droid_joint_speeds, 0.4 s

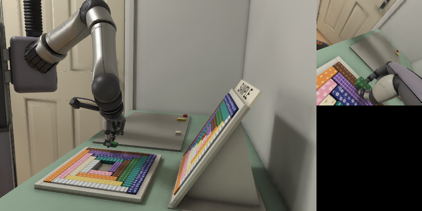R joints 137 40 -66 95 -127 78 22, 226 -475 50, -7 7 -100, 64 77 0, 8, tips 13 24 104, 13 52 106, 5 38 53, -9 36 47. Torso joints 720. Base. Camera 18 -1165 302, 46 87 -19, 89 -46 3

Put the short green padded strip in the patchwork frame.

[-0.15, 0.51, -0.05, -0.80, -0.10, 0.35, 0.13, 1.00, 0.000, 0.000, 0.000, 0.000, 0.000, 0.000, 0.000, 0.000, 0.000, 0.000, 0.000, 0.000, 0.000, 0.000, 0.000, 0.000]
